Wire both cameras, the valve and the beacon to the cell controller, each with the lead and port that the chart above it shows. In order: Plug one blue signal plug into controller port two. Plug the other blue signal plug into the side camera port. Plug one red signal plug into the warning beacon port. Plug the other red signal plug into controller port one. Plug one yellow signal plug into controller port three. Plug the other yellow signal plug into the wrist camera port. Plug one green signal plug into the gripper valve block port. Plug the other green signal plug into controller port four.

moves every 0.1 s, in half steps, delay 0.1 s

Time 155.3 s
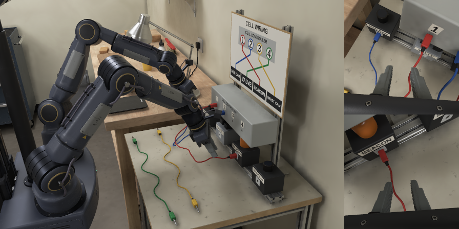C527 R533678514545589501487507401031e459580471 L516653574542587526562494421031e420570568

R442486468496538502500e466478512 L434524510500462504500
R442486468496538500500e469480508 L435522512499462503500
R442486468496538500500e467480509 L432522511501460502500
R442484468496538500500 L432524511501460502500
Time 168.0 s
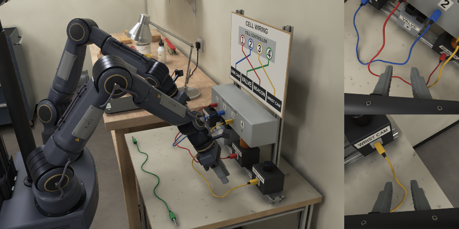C527 R538679476548587486476497403031e458576457 L507653545542587527572486432031e418567554

R445496487500534500500 L402512532504462505500
R447496488500532500500 L402512532504462505500
R447496486500534500500 L402514532504462505500
R444498485502534499500 L402514532507462505500
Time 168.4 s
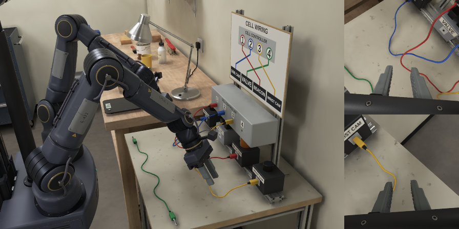C527 R527678473543587475453498412031e452572462 L487656552530587539588490453031e409563553

R442500486503534501500 L399514531507462505500
R444504485501534502500 L401512530504462505500
R444508485500534500500 L406516530504464505500
R440510487500534500500 L417524531504464505500
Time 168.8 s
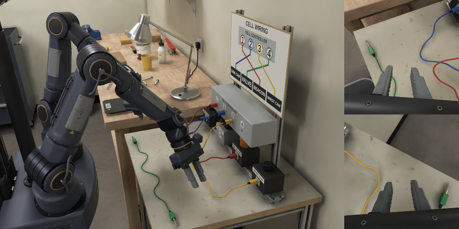C527 R515679470536587466432499426031e448570465 L466659558516586549598494480031e401560554

R439512485501534502500 L431534531504462505500
R439514483503534501500 L448548534504462505500
R440514482502532499500 L466560536505462506500
R439514485500532500500 L483572539504462505500
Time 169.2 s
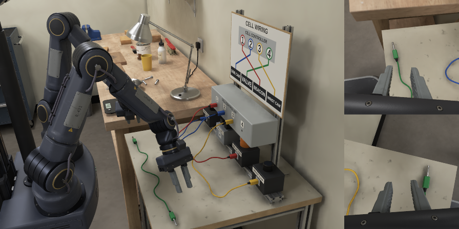C527 R502682467526588459416500446031e444569468 L453668566498584554600497507031e402560553

R442512486500532500500 L494576538504466503500
R452510488500526500500 L498564532504472503500
R465506492503518501500 L498548523503480501500
R482502495 L498524510500490500500
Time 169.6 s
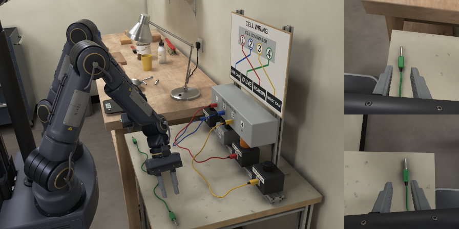C527 R491684464518588455407500464031e442568470 L452683573483582555595500530031e419567546

R492500497500504500500
hold
hold
R503516492e518510500 L495516509500500500500
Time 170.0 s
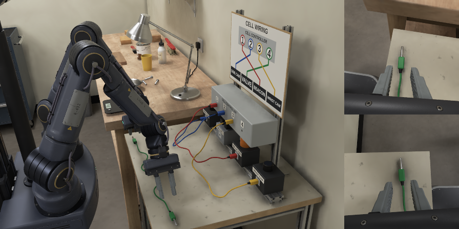C527 R490685464516588455406500467031e442568470 L451685574481582554594500533031e423569546

R507536481e529518510 L492534520
R509554473 L491550527
R508562472 L488558530
R505552478 L492550524e544534499
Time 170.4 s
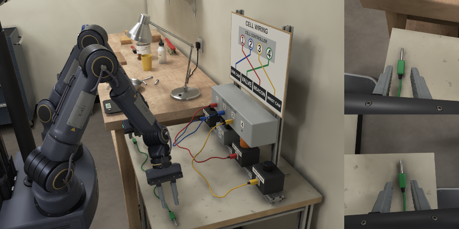C527 R492694460516588455406500467031e447572473 L450693579481582554594500533031e428572545

R502538486 L494538514e534526501
R501518493 L496520506
hold
L497498499
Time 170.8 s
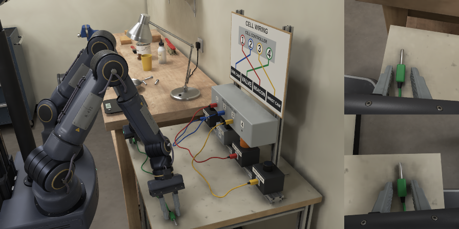C527 R493701457516588455406500467031e453577478 L449700582481582554594500533031e435578545

R497498499500500500469 L497498499500498500469
hold
R498500501
hold
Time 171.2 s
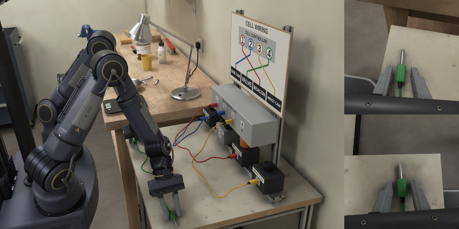C527 R493701457516588455406500467031e453577478 L449700582481582554594500534031e435578545

hold
hold
hold
hold
R490474498500492500500 L491472495499510498500
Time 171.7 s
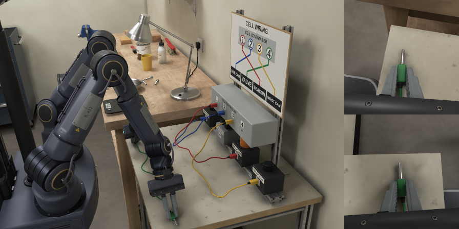C527 R493701457516588455406500467014e453577478 L449700582481582554594500534014e435578545

R483450497502484499500 L483448493499518498500
R476442501502476499500 L478440486501528497500
R478444506502468499500 L483446484501534497500
R482448509500464500500 L490450483499536498500
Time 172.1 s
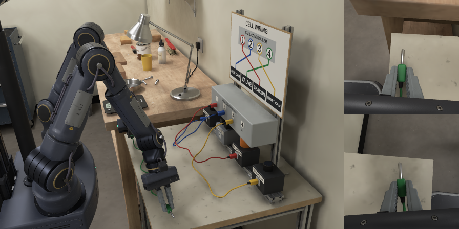C527 R489691457522588459411501454014e445570472 L446690579491582556598499518014e425570545

R486452511500466500500 L495456485499536498500
R492452520502466499500 L510462484499538498500
R502448528502464499500 L528466484499538498500
R516448537502464499500 L551474486499536498500
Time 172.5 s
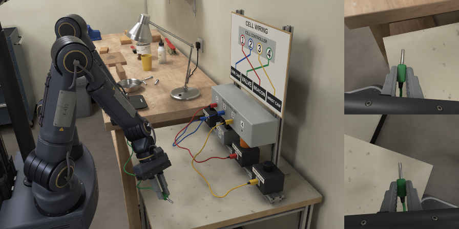C527 R487680461533589467426502432014e434562460 L447681576508583555599497490014e410563548

R529446546501466497500 L571482490499538498500
R536444552501466497500 L580486490498538496500
R538444555502464499500 L584486491498538496500
R538442555502464499500 L586486490498538496500
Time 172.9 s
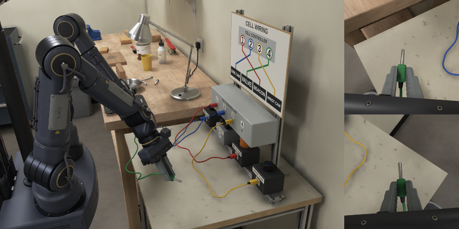C527 R494669471541588477447503415014e428560451 L463677574524583550593496463014e408562551

R538444555502464499500 L584488491500538496500
R538446555502464499500 L582492491500538496500
R540448556504464498500 L584496495498538496500
R546456558504464498500 L584504499498538496500
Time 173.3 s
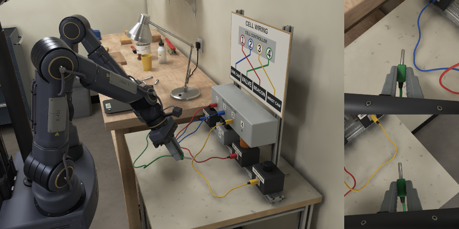C527 R502657483546588490471505404014e427560446 L481676572538583541579494439014e412564553

R547468557502464499500 L584512504498538496500
R552480557501466497500 L582516505498538496500
R557484559501464497500 L584520508498538496500
R557490559502464499500 L581522507498538496500
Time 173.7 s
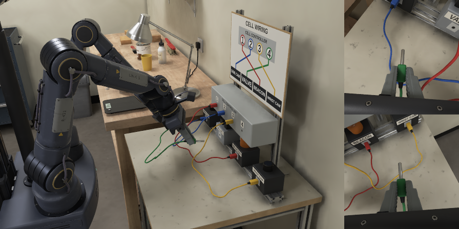C527 R513651495547588504497506400014e432561448 L500679572549582528558492419014e420568557

R558492556504464498500 L580524506498538496500
R563500552504470498500 L581522499498536496500
R569508547502476499500 L581522488498532496500
R568516536502486499500 L567520468499522498500
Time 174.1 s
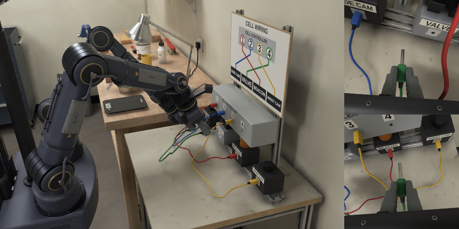C527 R527651507545588516521507402014e443566452 L518684573556582512534491407014e430577568

R562520523501492497500 L553516448499514498500
R552520515 L537510442
R538516510 L523506451
R520510506 L510502471
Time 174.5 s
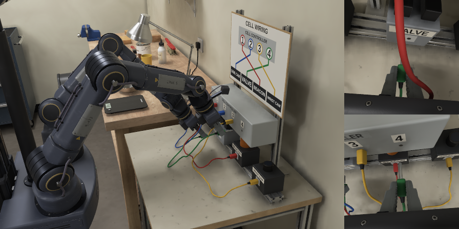C527 R541655512545587519526507404014e455573457 L529688563558581507526490404014e438585570

R505502502
hold
hold
hold
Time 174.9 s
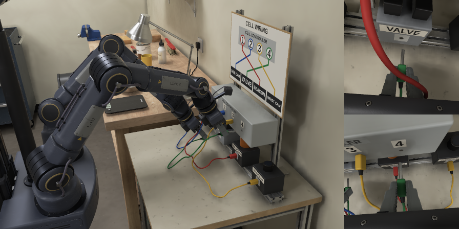C527 R542656513545587519526507404014e457575459 L530688561558581507526490404014e440586568

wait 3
R498498496
hold
R497498499
hold
R504500500 L504498503
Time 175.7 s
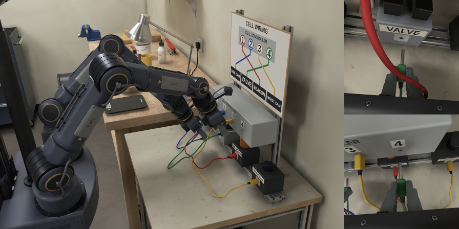C527 R542656513545587519526507404014e457575458 L530688561558581507526490404014e440586568

R518500500 L514500511500502500500
R528500502 L522500514
R527498505 L523500511498502501500
R523498507 L525498506
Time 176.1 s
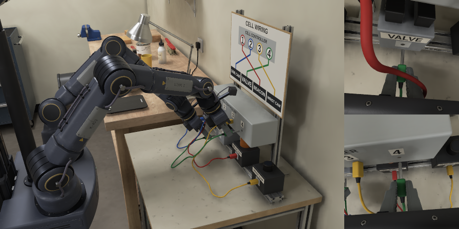C527 R547656513545587519526507404014e459577459 L533688563558581506525490404014e441588571

R526496508500500500500 L526498508
R528498508 L528498507
R528498508 L532498507
R531498509 L532498507
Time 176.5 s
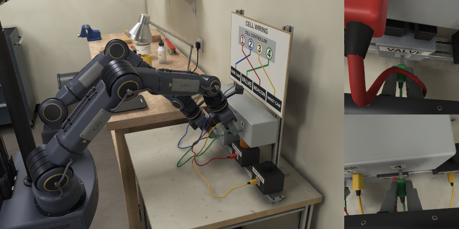C527 R552656515544588518526507404014e464581462 L539688564557582506525489404014e443593575

R533498509 L532498507
R533500509 L535498508
hold
R515498504
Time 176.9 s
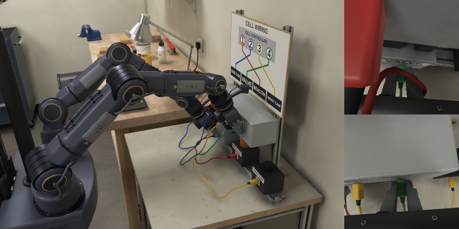C527 R556656516543589518526507404014e467585464 L542688565556582506525489404014e445597576

hold
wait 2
R504498500 L506496499
R495498498 L496496495
R492498497 L494496496501502497500
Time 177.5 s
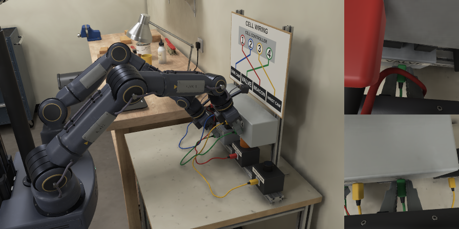C527 R556656516543588518526507404014e467585464 L542688565557582506525489404014e445597576

hold
hold
R495496498500500500517 L496496495500502500517
hold
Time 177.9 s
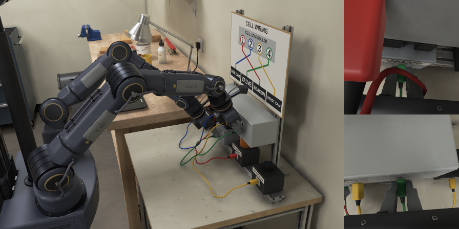C527 R556656516544588519526507404014e466583463 L542688565557582506525490404014e445596575

hold
hold
hold
L497498499500500500500
